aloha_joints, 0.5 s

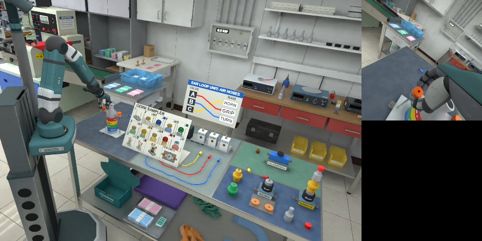R joints -52 11 135 -3 11, 319 370 1034, -8 8 -99, 72 69 0, 32, tips 15 23 124, 24 70 125, 6 70 125. Torso joints 701. Base. Camera 335 -1233 1786, 29 83 -47, 95 -29 9
[-0.914, 0.192, 2.349, -0.055, 0.183, 0.34, 0.015, 0.023, 0.124, 0.024, 0.070, 0.125, 0.006, 0.070, 0.125, 0.701, 0.000, 0.000, 0.000]

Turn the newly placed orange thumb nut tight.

[-0.972, 0.184, 2.369, -0.121, -0.476, 0.31, 0.015, 0.025, 0.124, 0.024, 0.068, 0.125, 0.006, 0.068, 0.125, 0.701, 0.000, 0.000, 0.000]
